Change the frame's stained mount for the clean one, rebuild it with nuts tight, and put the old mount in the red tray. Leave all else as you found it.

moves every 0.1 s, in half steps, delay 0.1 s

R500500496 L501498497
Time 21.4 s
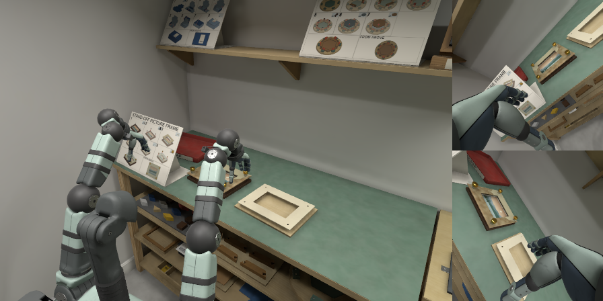C526 R508629468500600500546500589081t513490603i518589604m503590605r489590602e482632392 L410623498500600499454500411081t513510603i518411604m503411605r489410602e390623424

R500496496e501500504 L501496497
R501488497e501492504 L499488496e501490502
R499478498e501480502 L499478496e501478502
R499468496e501468502 L500466496e501468502
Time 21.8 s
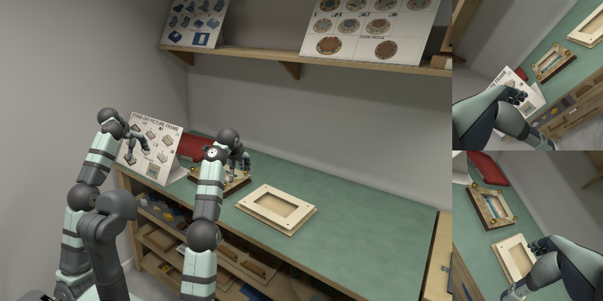C526 R508626468500600499546501589081t513490603i518589604m503590605r489590602e482630392 L410620498500600499454500411081t513510603i518411604m503411605r489410602e390621424

R500458496e504466505 L501458497e501462504
R501450497e511472517 L501448497e506464510
R501448497e514476520 L501448497e507464512
R501452497e513474516 L501452497e505462509
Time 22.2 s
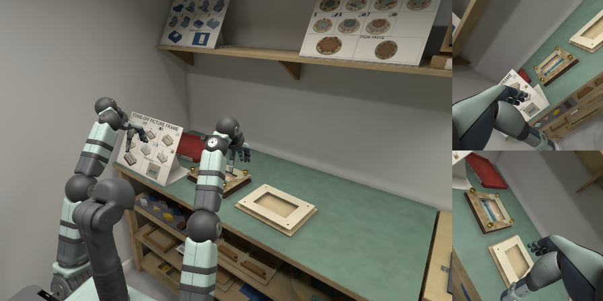C526 R508616468500600499546500589081t513490603i518589604m503590605r489590602e484623394 L410610498500600499454500411081t513510603i518411604m503411605r489410602e391613425

R500456496e507466508 L499456498e502462506
R499458496e504464505 L499456496e501462504
R499460496e497458499 L499458496e501460502
R500460496e500458500 L501458497e501460502
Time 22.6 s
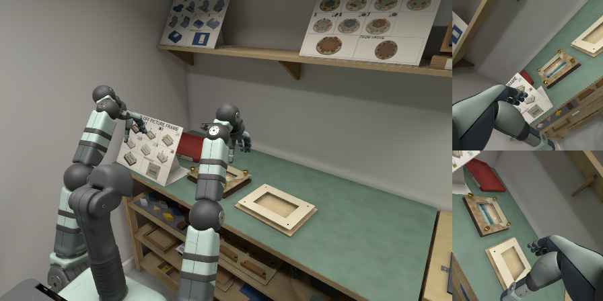C526 R508607468500600499547501589081t513490603i518589604m503590605r489590602e484615395 L410601498500600499454499411081t513510603i518411604m503411605r489410602e391604426

R499460496e499458498 L501460497e501460502
R501460497e501462504 L500458496e501460504
R501458497e502462506 L500458496e501460504
R500458496e501460504 L499458498e501460504
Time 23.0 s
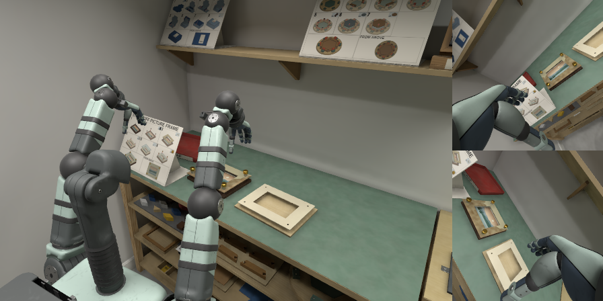C526 R508598468500600499546500589081t513490603i518589604m503590605r489590602e484605395 L410592498501600499454500411081t513510603i518411604m503411605r489410602e391594425

R500458496e500458500 L499458498e501460504
R499456496e503460503 L499456496e501460504
R499456496e504462505 L500454496e501460504
R500460496e501460502 L501456497e501460504
